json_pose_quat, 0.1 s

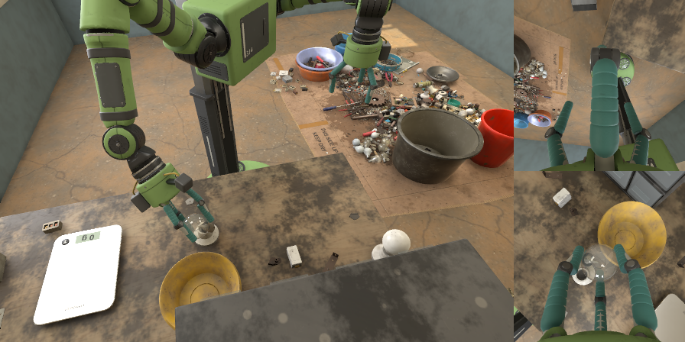R 337 -577 128, 63 -5 -77, 40 -83 38, 52. L 474 -50 209, 0 0 -100, 0 -100 0, 102. Camera 643 -770 669, -39 55 -74, 84 54 -4
{"right": {"position": [0.337, -0.577, 0.128], "rotation": [0.118, 0.904, 0.263, 0.316], "gripper": 0.052}, "left": {"position": [0.474, -0.050, 0.209], "rotation": [0.000, 1.000, 0.001, 0.001], "gripper": 0.102}}

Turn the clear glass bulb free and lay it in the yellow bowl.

{"right": {"position": [0.361, -0.605, 0.125], "rotation": [0.001, 0.956, -0.002, 0.293], "gripper": 0.043}, "left": {"position": [0.475, -0.051, 0.209], "rotation": [0.000, 1.000, 0.001, 0.000]}}
